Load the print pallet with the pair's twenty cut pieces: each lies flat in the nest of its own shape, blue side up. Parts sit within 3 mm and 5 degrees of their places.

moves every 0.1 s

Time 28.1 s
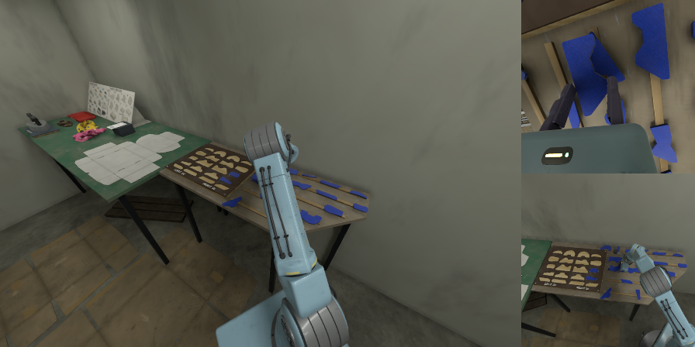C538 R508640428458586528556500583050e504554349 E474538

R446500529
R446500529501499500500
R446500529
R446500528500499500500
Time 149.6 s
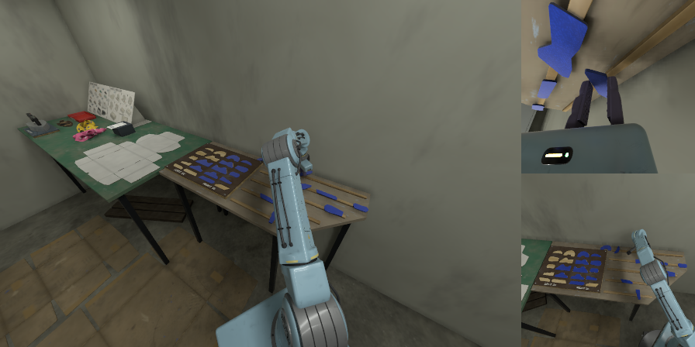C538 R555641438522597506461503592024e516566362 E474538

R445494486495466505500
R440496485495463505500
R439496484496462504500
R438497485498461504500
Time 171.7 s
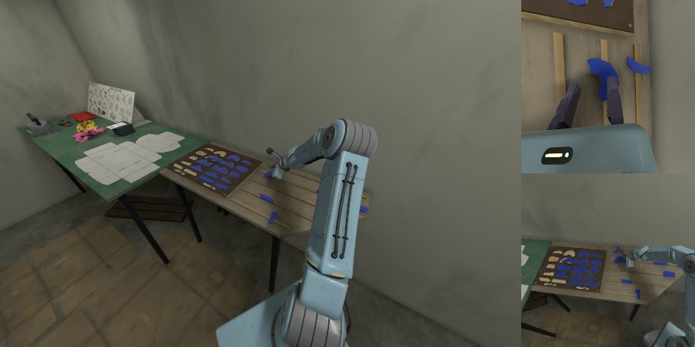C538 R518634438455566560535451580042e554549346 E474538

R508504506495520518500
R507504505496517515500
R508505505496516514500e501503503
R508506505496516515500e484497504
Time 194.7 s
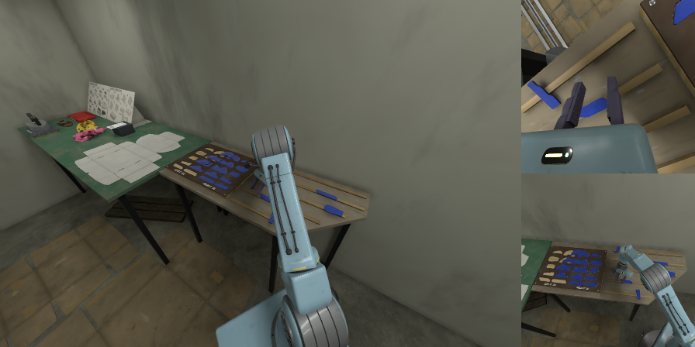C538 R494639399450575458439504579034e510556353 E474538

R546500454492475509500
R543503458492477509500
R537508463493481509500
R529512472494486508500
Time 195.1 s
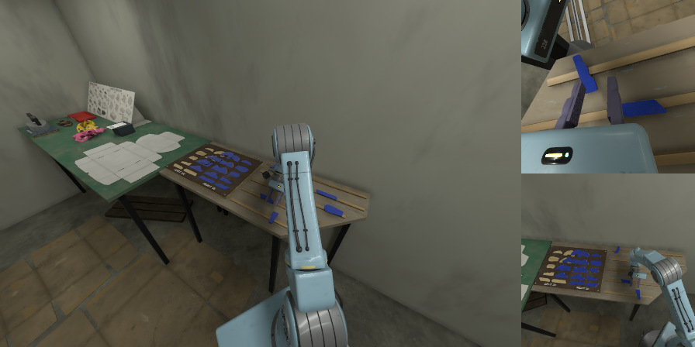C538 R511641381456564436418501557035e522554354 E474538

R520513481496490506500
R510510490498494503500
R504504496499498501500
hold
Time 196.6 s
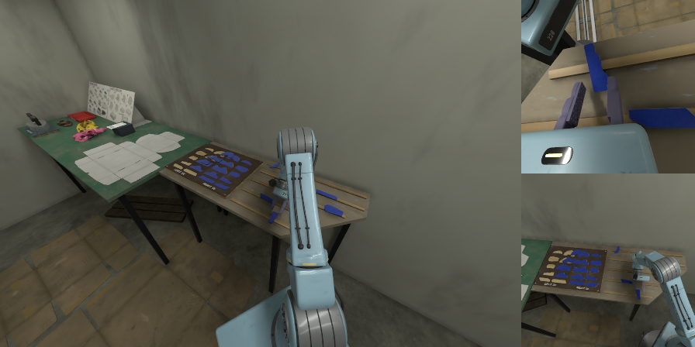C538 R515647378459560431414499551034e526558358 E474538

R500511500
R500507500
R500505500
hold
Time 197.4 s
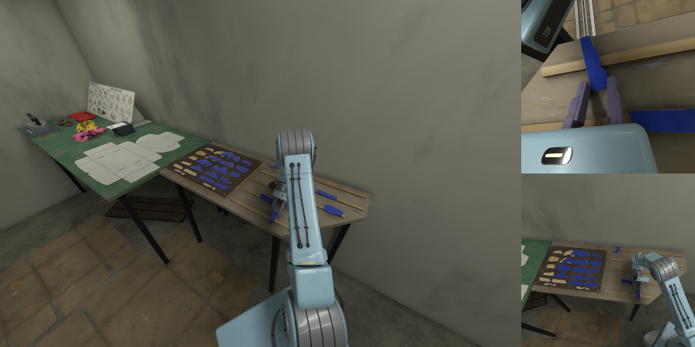C538 R515651378459560431414500551027e526561359 E474538

hold
hold
R500500500500500500497
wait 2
R500492500
R498484501500500499500
R491476507501503497500
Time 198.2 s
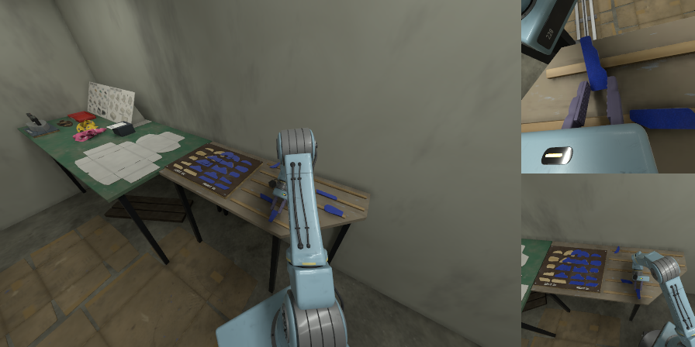C538 R515648378459560431414500551027e526559358 E474538

R481473516503508494500
R469480525505513491500
R460490532505517488500e467498493
R452497538506521488500
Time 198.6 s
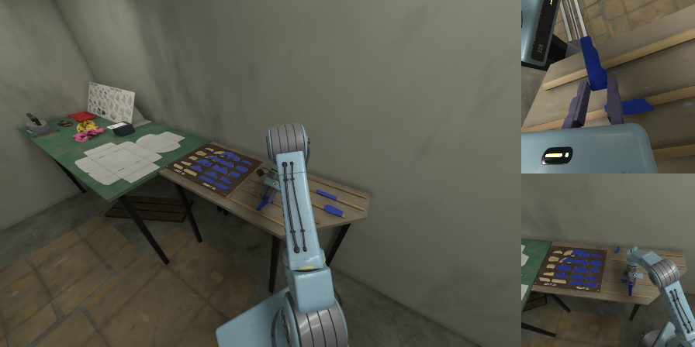C538 R503639388457570443425507565027e517555353 E474538

R449498541506523488500
R449499542506525489500
R448500542507526491500
R448499542507527493500
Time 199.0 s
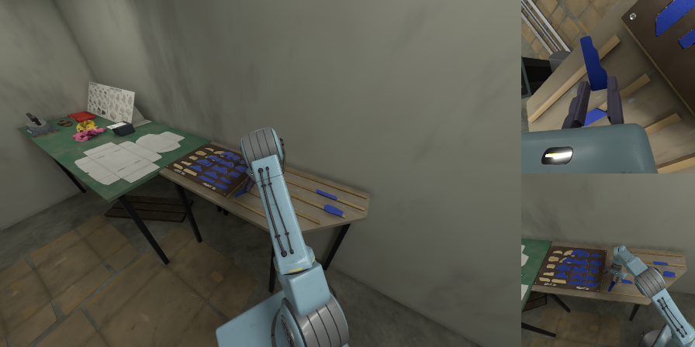C538 R480638406452581466454510588027e501558352 E474538

R448499543506527495500
R449499543506527497500
R449499543506528499500
R449500543505528501500
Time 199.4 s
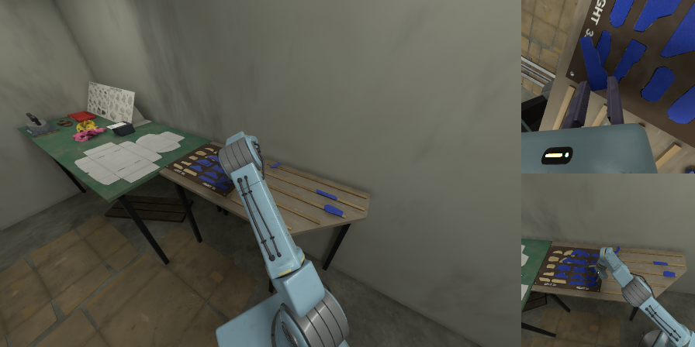C538 R458637424448585493493504600027e487566351 E474538

R449502543505528502500
R448504544505528504500
R449504542506527506500
R455506538505524507500
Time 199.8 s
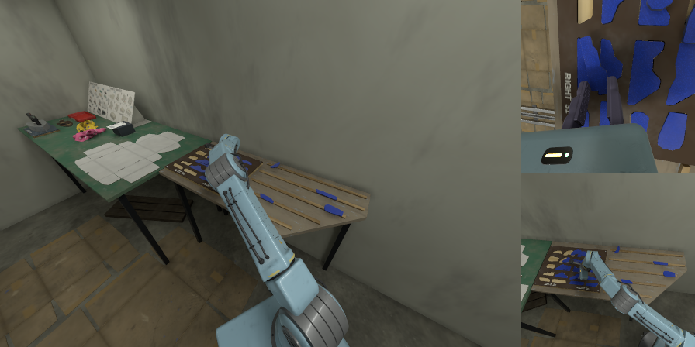C538 R435638442447582520533499594027e476580353 E474538

R461508533504520507500
R471510526504515506500
R481510518503510505500
R491505509502506503500
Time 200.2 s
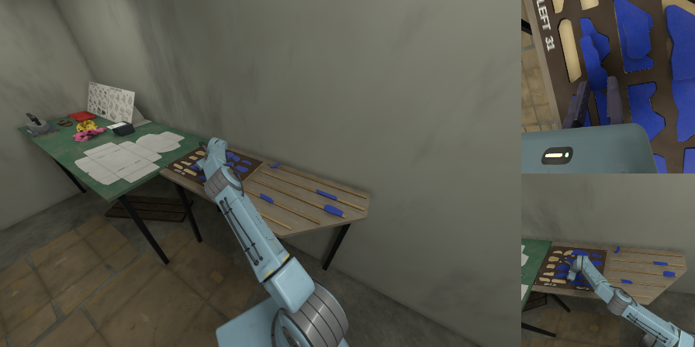C538 R422641452446576535554499584027e472594357 E474538

R498503504
hold
hold
R500505500
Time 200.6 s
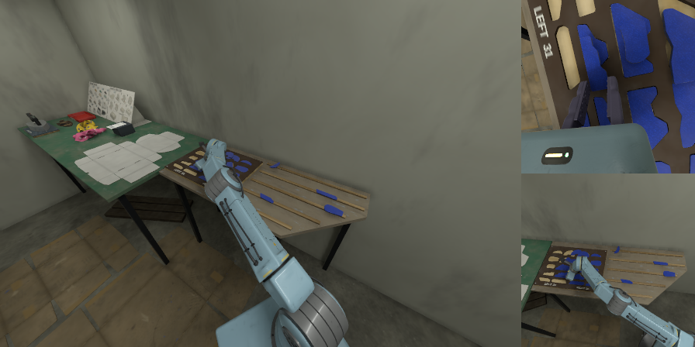C538 R421642453446576537556498583027e472595357 E474538

R500508500
R500509500
R501506500500500501500
R500504500
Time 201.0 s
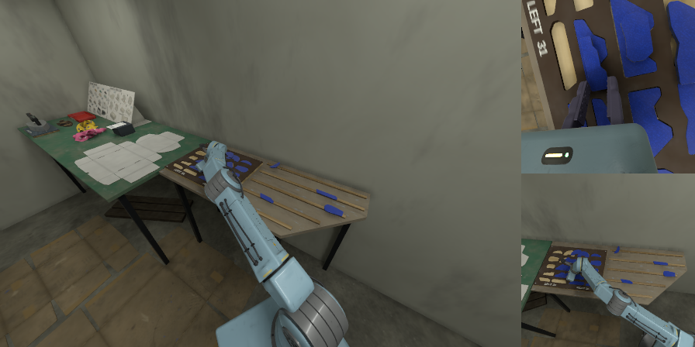C538 R421645453446575537556499583027e472596357 E474538

R500502501
R500501500
R501500500499500500505
R500500500
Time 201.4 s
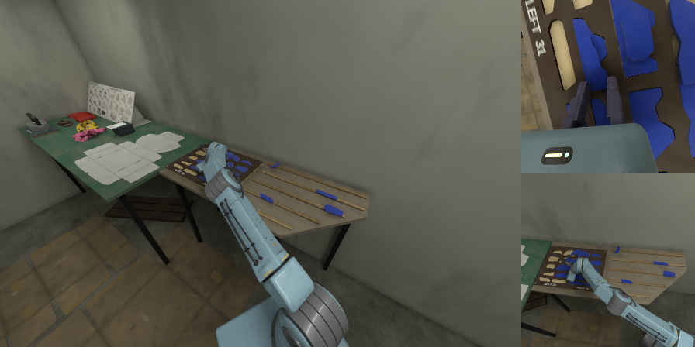C538 R421646453445575537556499583029e472597357 E474538

hold
hold
hold
R501499501
hold
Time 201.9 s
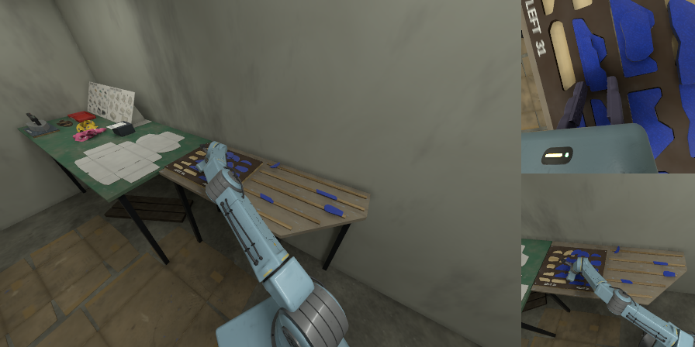C538 R421646454445575537556500583032e472597357 E474538

hold
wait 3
R500494500
R502488499501500500493
R509484495501501500500e494481490
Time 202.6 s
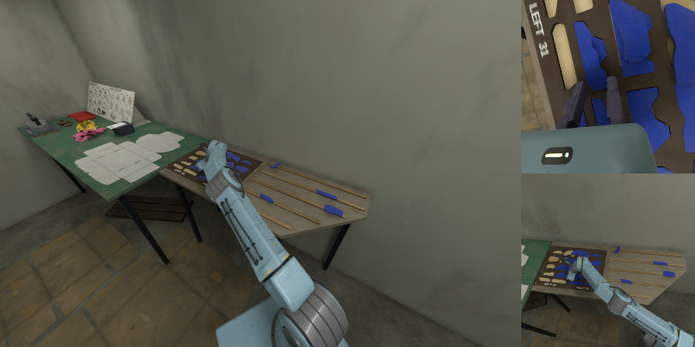C538 R421644454446575537556500583032e472595357 E474538

R518486489501501501500e493470483
R525490484502502502500
R531495481502503502500
R534497478501503502500
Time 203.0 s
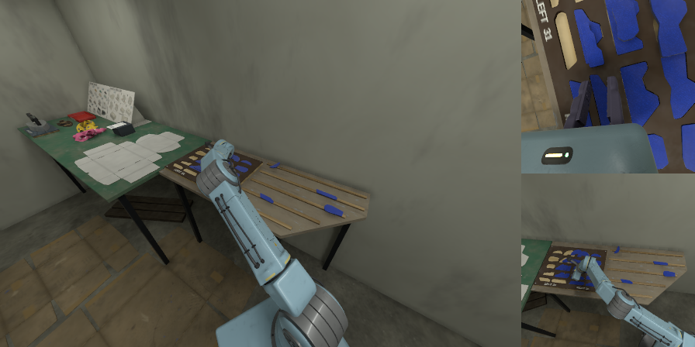C538 R430639448445573540558499582025e471580349 E474538

R539499475502503502500
R544499472503503502500
R548500469502503502500e516464484
R551500469502504503500
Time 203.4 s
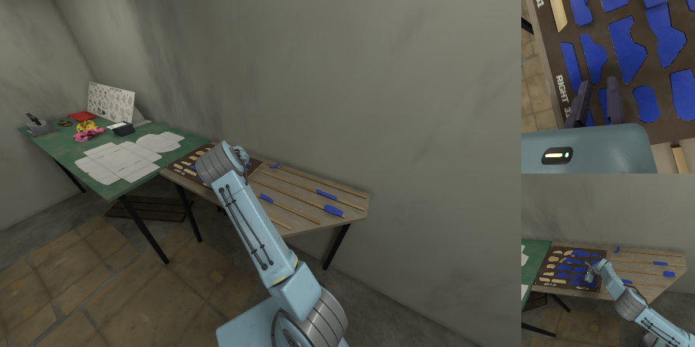C538 R451639436444569546562498579025e477563342 E474538

R552500468503504503500
R553500468503504503500
R553499468502504504500
R552499468502503504500
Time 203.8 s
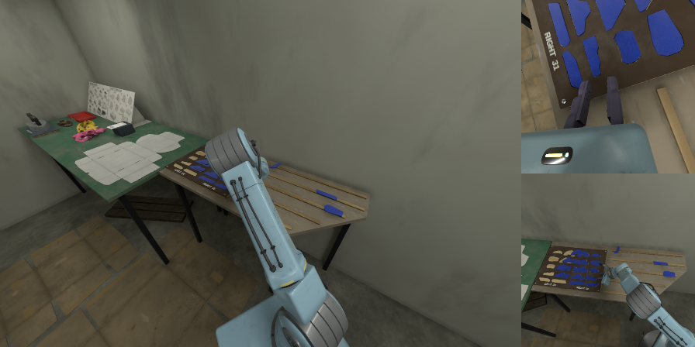C538 R473639421444564552566498575025e487551337 E474538

R553500468503503504500e523484497
R553500469503504504500
R552500469503504504500
R553500469503503504500
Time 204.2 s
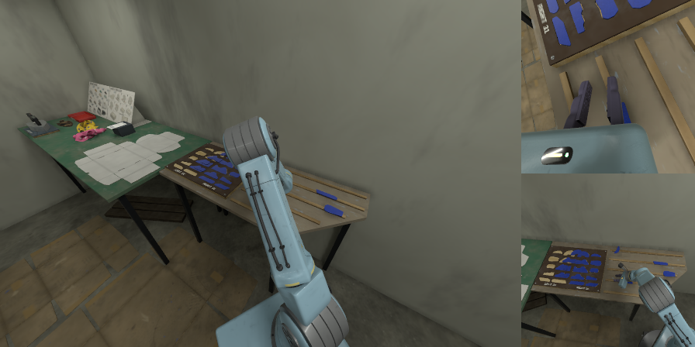C538 R496639407443558558571499571025e498544336 E474538

R548503472503503503500
R541507477502503503500
R531510482501502503500
R521511488501501502500
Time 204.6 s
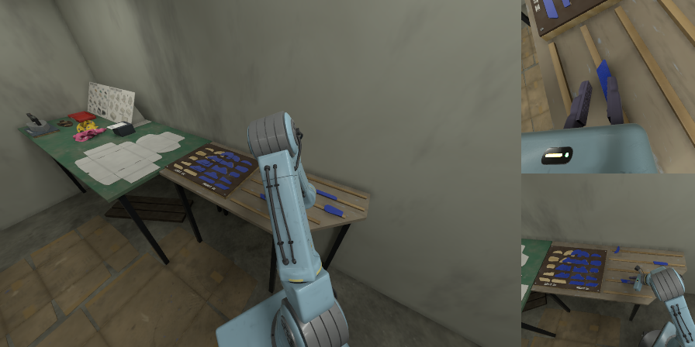C538 R514641397443554562573500568025e510544340 E474538

R510508494
hold
hold
hold
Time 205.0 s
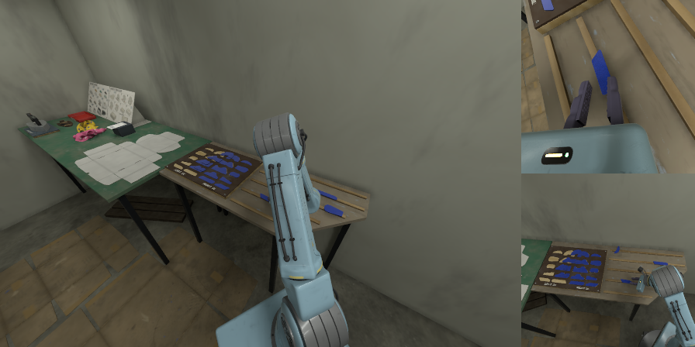C538 R516643395442553562573500568025e512545343 E474538

R500506500
R500512500
R500514500
R500511500
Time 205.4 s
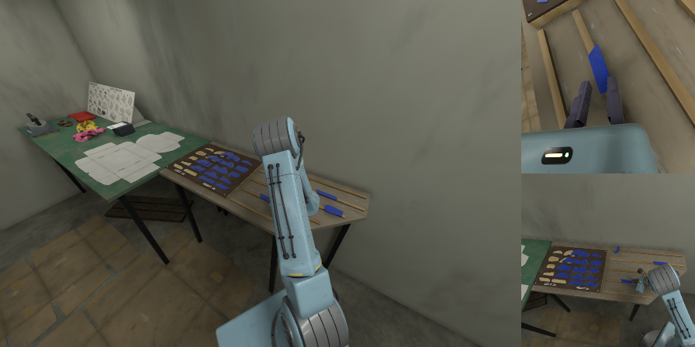C538 R516648395442553562573500568025e512548346 E474538

R500507500
R500504500
hold
hold
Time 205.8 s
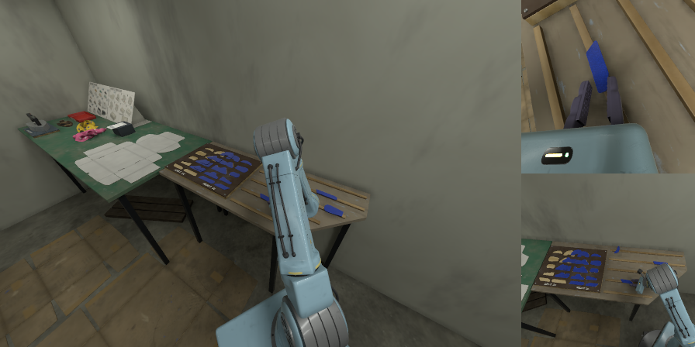C538 R516649395443553562573500568025e512550348 E474538

R500500500500500500489
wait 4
R500500500500500500497
hold
hold
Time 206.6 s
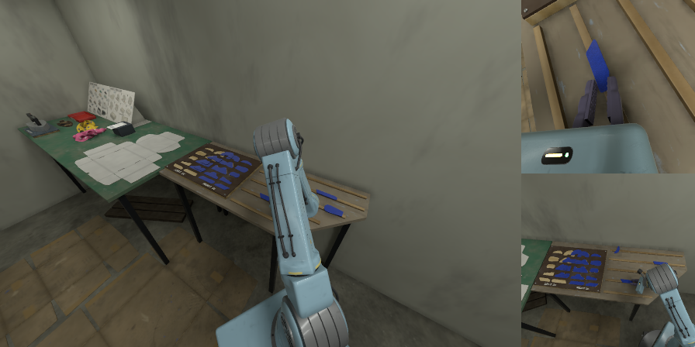C538 R516649395443553562573500568016e512550348 E474538

R500494500
R498487500
R491480504
R480477510
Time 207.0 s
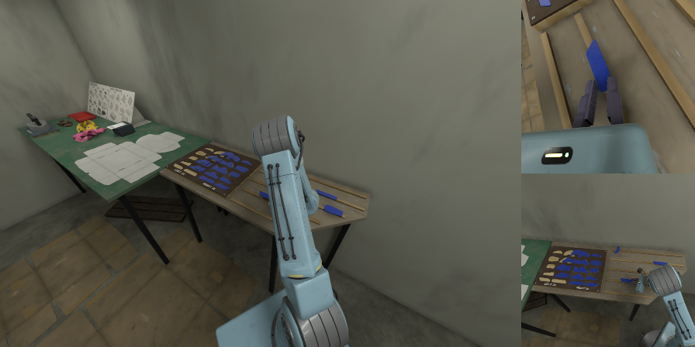C538 R514644396442553562573500568016e511546343 E474538

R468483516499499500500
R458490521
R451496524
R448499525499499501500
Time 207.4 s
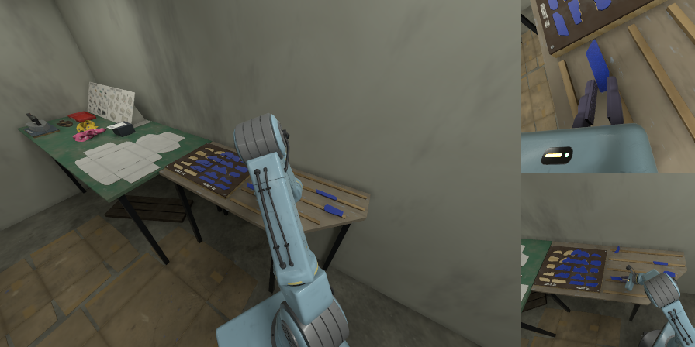C538 R500639403442553561573501569016e500544337 E474538

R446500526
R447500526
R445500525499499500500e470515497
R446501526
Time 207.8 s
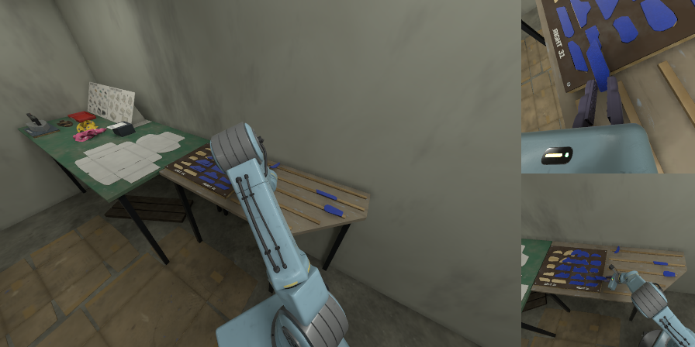C538 R474639415440554559572502570016e488549335 E474538

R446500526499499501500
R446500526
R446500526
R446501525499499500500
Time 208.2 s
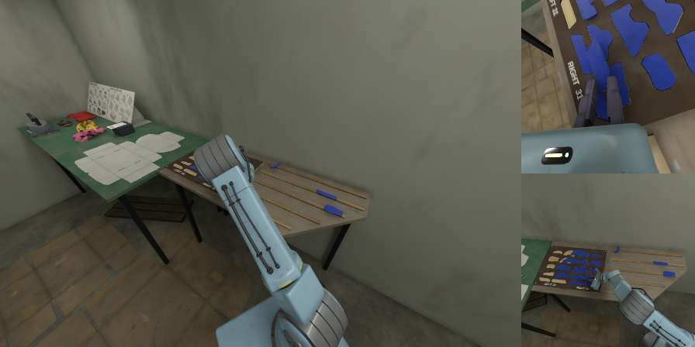C538 R451638426439554558571504570016e478557336 E474538

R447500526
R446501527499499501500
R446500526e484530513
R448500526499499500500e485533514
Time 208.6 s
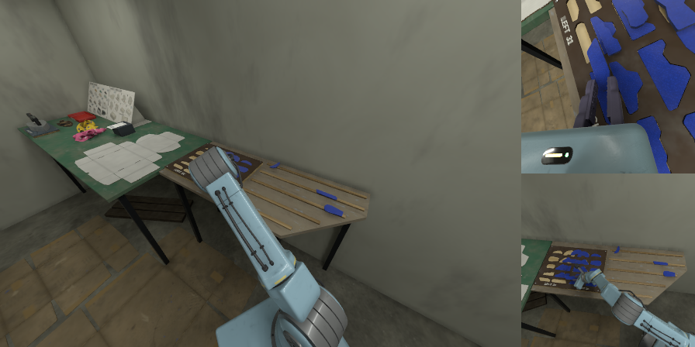C538 R427638438438555557570506571015e471568341 E474538

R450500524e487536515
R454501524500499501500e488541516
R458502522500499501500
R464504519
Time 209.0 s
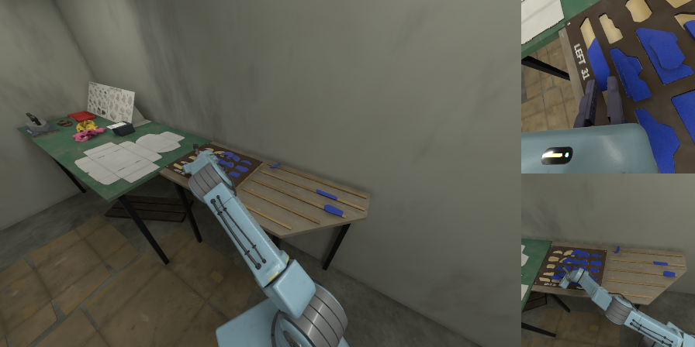C538 R406638447437555555569507572015e466584347 E474538

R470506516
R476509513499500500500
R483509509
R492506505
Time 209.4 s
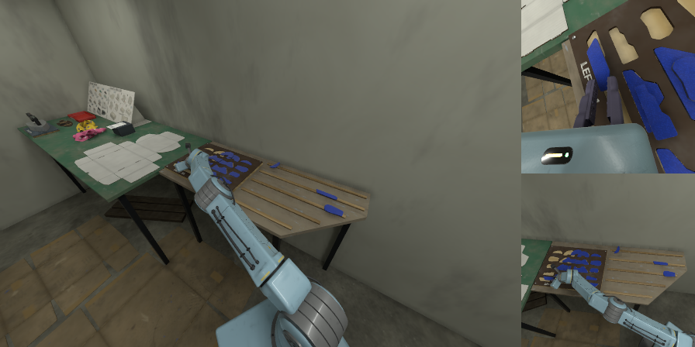C538 R395641452437556554569507572015e464603352 E474538

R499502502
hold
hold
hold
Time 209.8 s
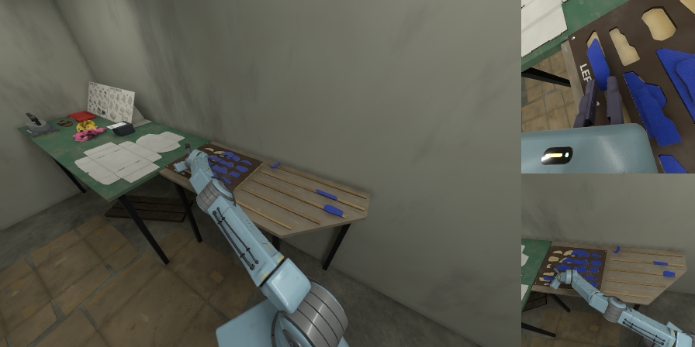C538 R395641453437556555569507572016e465604353 E474538

R500504500499499501500
R500509500498498501500
R501510500498498501500
R501507500
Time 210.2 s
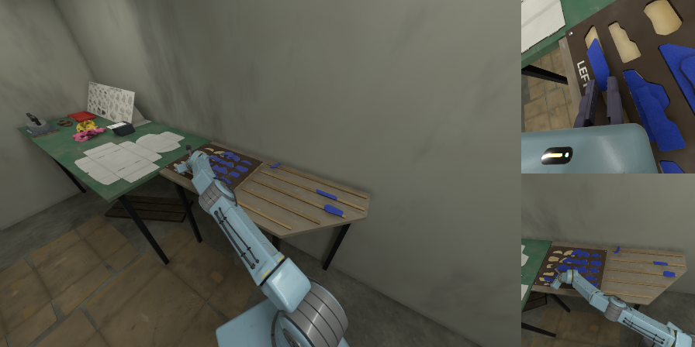C538 R395644453436556552568510573015e466606354 E474538

R500503500499500501500
R500503500499500500500
hold
R501500500500500500505
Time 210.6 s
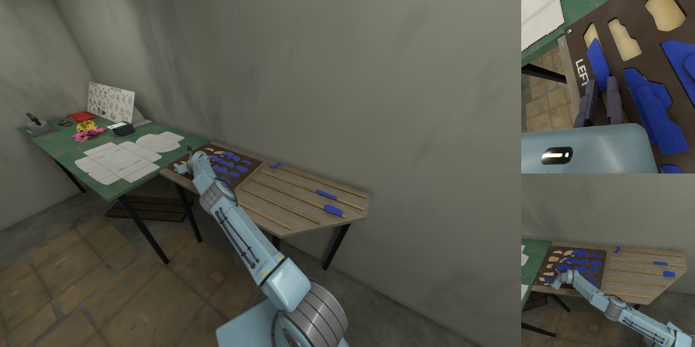C538 R395645453435556551567511573016e466607355 E474538

hold
R500500500
hold
hold
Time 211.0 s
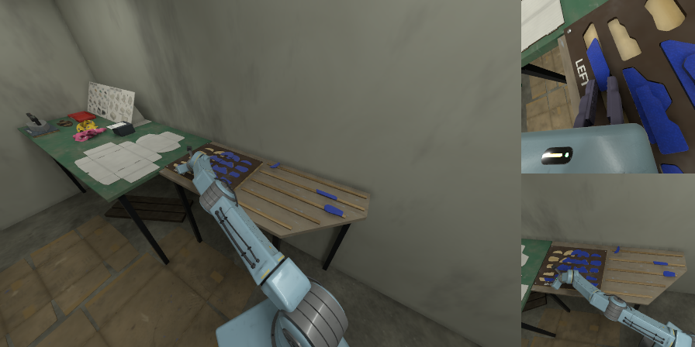C538 R395645453435556551567511573017e466607355 E474538

hold
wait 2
R501499501
hold
hold
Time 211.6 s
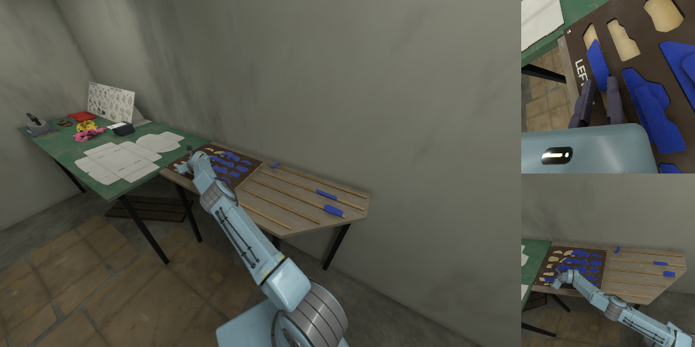C538 R395645453435556551567511573021e466607355 E474538

hold
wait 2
R500494500
R502488500500500500533
R510485497
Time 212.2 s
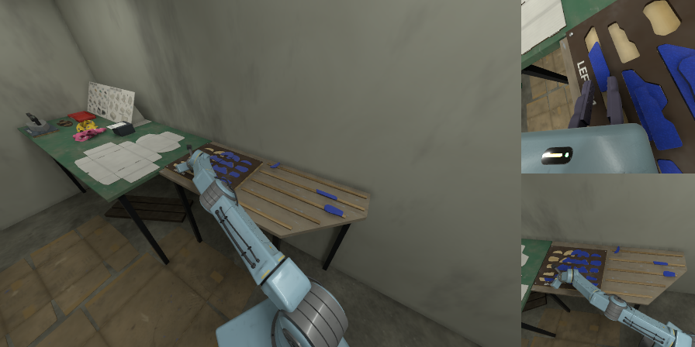C538 R395643453435556551567511573021e466605355 E474538

R520486493
R529490489500499499500
R534495487
R539498486e510458489
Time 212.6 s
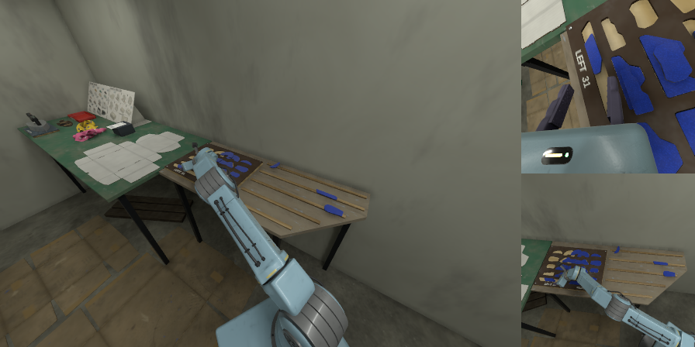C538 R407638449435556551567510574054e468586350 E474538

R546499483500500499500
R553500481500500498500
R558500480
R560501480499499498500
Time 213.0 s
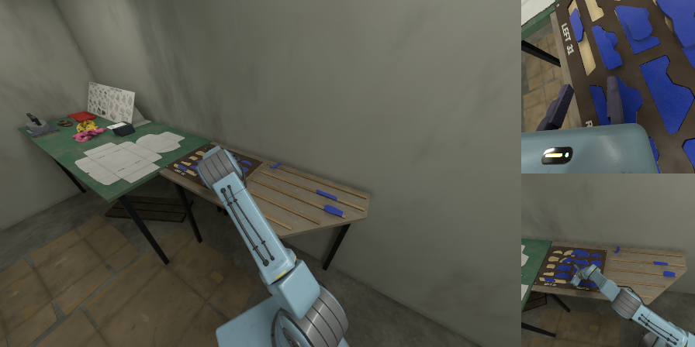C538 R426638442436557551567509574054e476569346 E474538

R562500480500499498500
R562501479500499498500
R561500479
R561500480499500499500e524480496
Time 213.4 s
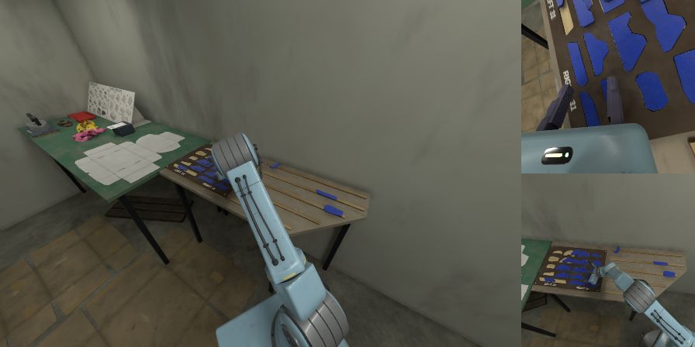C538 R455639432436558550566507575054e488557344 E474538

R561500480500500498500
R561501480500499498500
R562501480
R562501480500499499500
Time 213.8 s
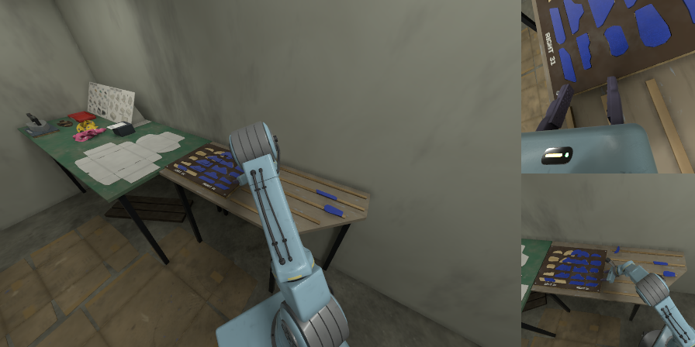C538 R481639423437560550565506575054e499550343 E474538

R561500479500499498500
R561500480
R562500480500500498500
R562500480
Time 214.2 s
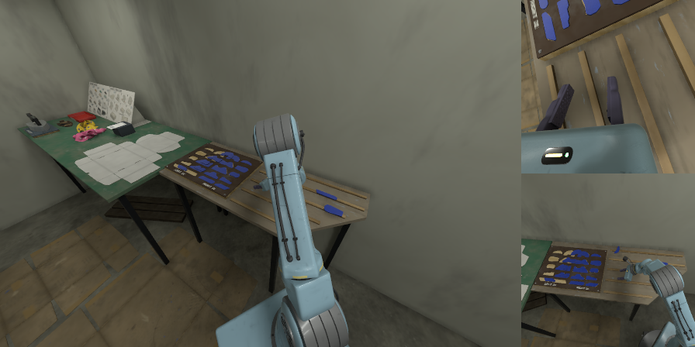C538 R507639414438561550565504576054e513545343 E474538

R562500479499499499500
R563501479499499499500
R562501480500500498500
R562500479500500498500
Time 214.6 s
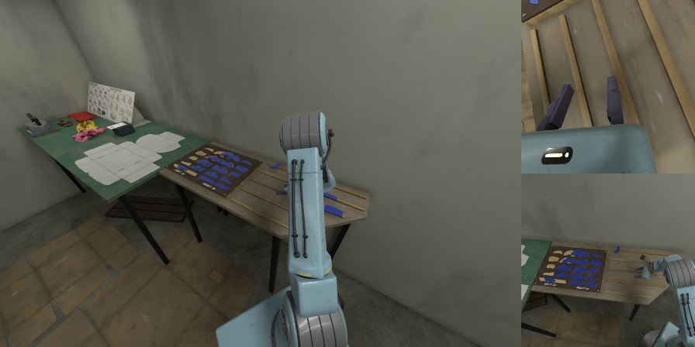C538 R530639406439562549564503577054e529544344 E474538

R562500479500499499500
R561500479500499499500
R560501479
R559501479500499499500
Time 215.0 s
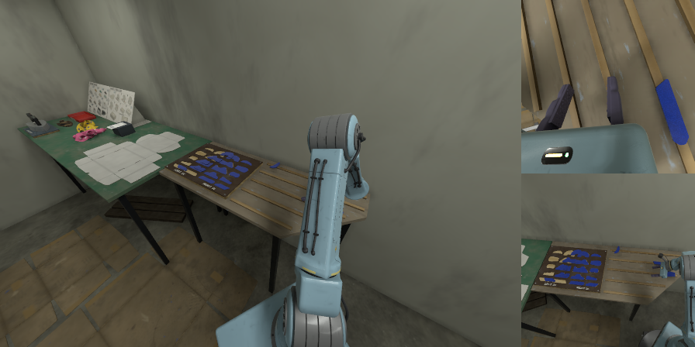C538 R557639397440563549564501577054e546545343 E474538

R554504482500499499500
R547507484500500499500
R533510488500500499500
R523511492
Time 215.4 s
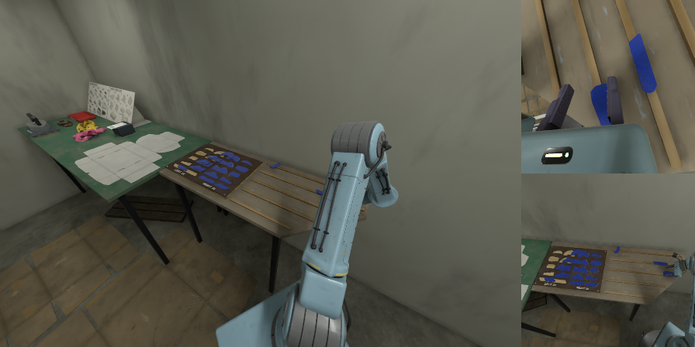C538 R580641388440564548563500578054e560549343 E474538

R511507497
R504503499
hold
hold
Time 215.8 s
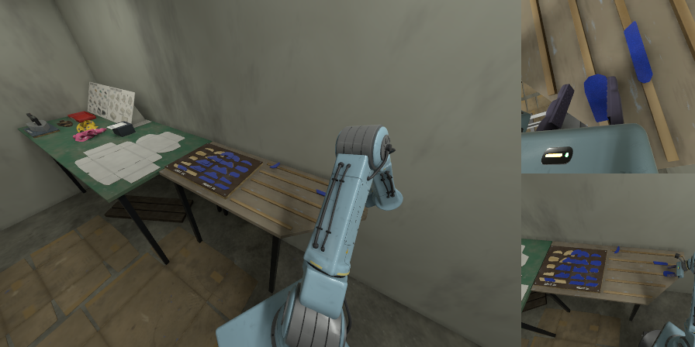C538 R583643388440564548563500578054e562551344 E474538

R500506499
R499513499
R500514499
R500510500
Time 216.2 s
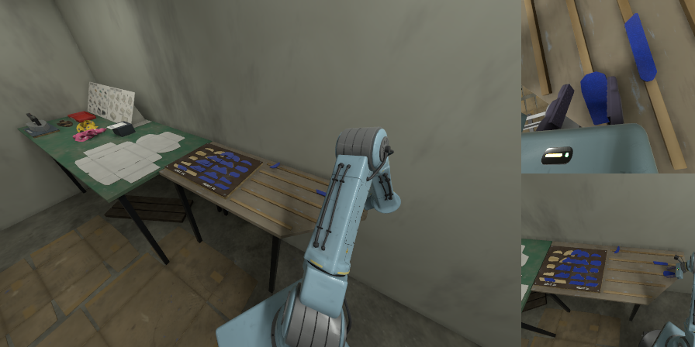C538 R583647387440564548563500578054e564553346 E474538

R500506500
R499505500
hold
hold
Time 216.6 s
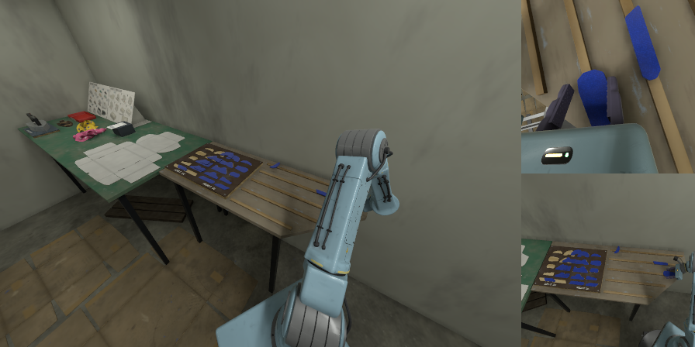C538 R583650387440564548563500578054e564554347 E474538

R500500500500500500489
hold
hold
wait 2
R500499500500500500497
